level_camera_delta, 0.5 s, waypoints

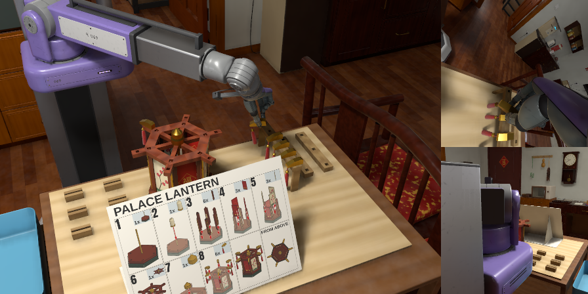R 108 820 1116, 27 95 -13, 15 9 98, 9, tips 16 36 124, 22 60 122, 4 59 120, -9 31 78, -18 32 70. Base. Camera 1803, 0 64 77, 100 1 0

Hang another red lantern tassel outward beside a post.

R441466446502611511491t501519493i498491497m500493497r500500500l500501501 B500500500
